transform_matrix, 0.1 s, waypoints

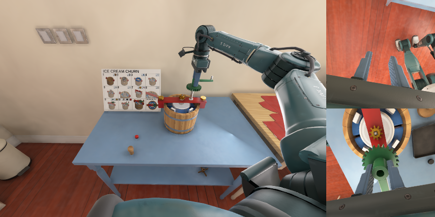R 546 -397 293, 0 2 -100, 91 -41 -1, 27. L 387 331 331, 0 0 -100, -44 -90 0, 34. Base. Head -23 39. Camera 108 -34 562, 72 -30 -63, -39 -92 0
right matrix: 0.408 0.913 -0.002 0.546 0.913 -0.408 0.024 -0.397 0.021 -0.011 -1.000 0.293; gripper: 0.027
left matrix: 0.899 -0.438 -0.001 0.387 -0.438 -0.899 0.001 0.331 -0.002 -0.001 -1.000 0.331; gripper: 0.034
base: 0.000 0.000 0.000
head: -0.401 0.680

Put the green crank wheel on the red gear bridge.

right matrix: 0.408 0.913 0.002 0.546 0.913 -0.408 -0.005 -0.397 -0.003 0.004 -1.000 0.284; gripper: 0.017
left matrix: 0.894 -0.449 -0.005 0.387 -0.449 -0.894 0.007 0.331 -0.008 -0.004 -1.000 0.331
head: -0.384 0.680
